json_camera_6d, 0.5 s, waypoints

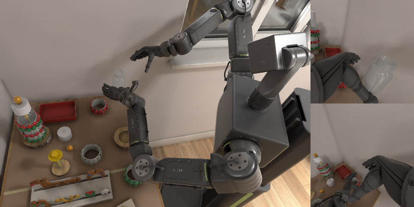R -69 -172 910, -63 76 16, -65 -63 43, 81, tips 13 -10 103, 18 89 104, 3 90 105, -11 90 102, -24 88 86. L -194 -84 1052, -7 -33 94, 99 10 11, 81, tips 13 19 98, 18 -98 99, 3 -99 100, -11 -99 97, -24 -96 80. Base. Camera 915, 14 -65 -74
{"right": {"position": [-0.069, -0.172, 0.910], "rotation": [-0.430, -0.162, -0.888, -0.651, -0.627, 0.429], "gripper": 0.081, "thumb": [0.013, -0.010, 0.103], "index": [0.018, 0.089, 0.104], "middle": [0.003, 0.090, 0.105], "ring": [-0.011, 0.090, 0.102], "little": [-0.024, 0.088, 0.086]}, "left": {"position": [-0.194, -0.084, 1.052], "rotation": [0.134, -0.938, -0.320, 0.988, 0.103, 0.115], "gripper": 0.081, "thumb": [0.013, 0.019, 0.098], "index": [0.018, -0.098, 0.099], "middle": [0.003, -0.099, 0.100], "ring": [-0.011, -0.099, 0.097], "little": [-0.024, -0.096, 0.080]}, "base": [0.000, 0.000, 0.000]}

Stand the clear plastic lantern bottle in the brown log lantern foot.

{"right": {"position": [-0.069, -0.172, 0.910], "rotation": [-0.430, -0.162, -0.888, -0.651, -0.626, 0.430], "gripper": 0.081, "thumb": [0.013, -0.010, 0.103], "index": [0.018, 0.089, 0.104], "middle": [0.003, 0.090, 0.105], "ring": [-0.011, 0.090, 0.102], "little": [-0.024, 0.088, 0.086]}, "left": {"position": [-0.196, -0.115, 1.108], "rotation": [0.139, -0.938, -0.316, 0.987, 0.106, 0.121], "gripper": 0.081, "thumb": [0.012, 0.020, 0.098], "index": [0.018, -0.098, 0.098], "middle": [0.003, -0.099, 0.099], "ring": [-0.011, -0.099, 0.097], "little": [-0.024, -0.096, 0.080]}, "base": [0.000, 0.000, 0.000]}
